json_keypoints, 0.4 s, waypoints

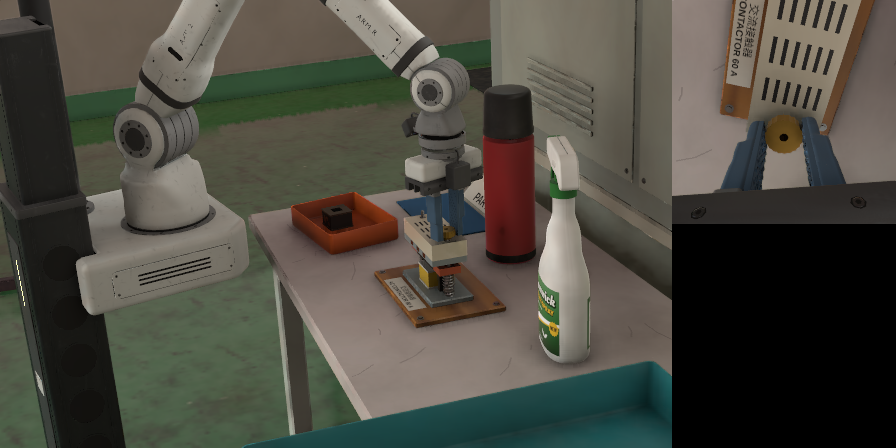R 360 -430 929, 0 0 -100, 100 10 0, 26. Camera -471 -1783 1553, 40 84 -36, 89 -46 -8
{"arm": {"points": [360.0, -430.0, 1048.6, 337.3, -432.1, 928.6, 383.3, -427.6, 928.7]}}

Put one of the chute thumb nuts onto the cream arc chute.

{"arm": {"points": [361.0, -428.2, 1045.4, 347.0, -413.4, 925.6, 372.7, -442.0, 925.2]}}
